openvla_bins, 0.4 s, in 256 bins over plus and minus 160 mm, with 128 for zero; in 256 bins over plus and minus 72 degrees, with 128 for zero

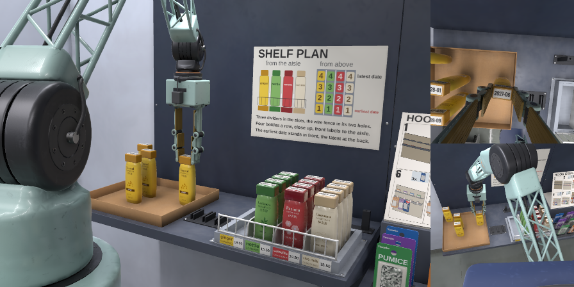R -89 37 1370, -2 98 18, 82 12 -57, 49. Base. Camera 453, 2 -98 -18

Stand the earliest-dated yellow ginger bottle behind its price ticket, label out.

128 118 126 128 128 128 61 128 128 128
